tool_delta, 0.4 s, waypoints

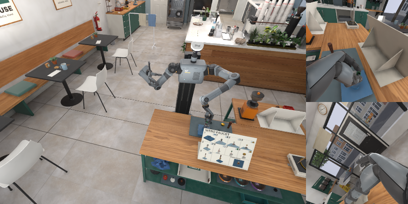R 49 800 1233, 86 -1 -51, -51 10 -86, 96, tips 17 -13 122, 29 106 123, 6 107 125, -18 107 121. L 542 1150 1006, -32 76 -56, -94 -21 26, 0, tips 17 -34 124, 25 -59 125, 6 -44 67, -13 -42 60. Base. Camera 1315, 0 67 75, 100 0 0

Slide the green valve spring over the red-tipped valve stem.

R500500500 L499499502500500500499t501494499i500506498m500500500r500500500 B500500500
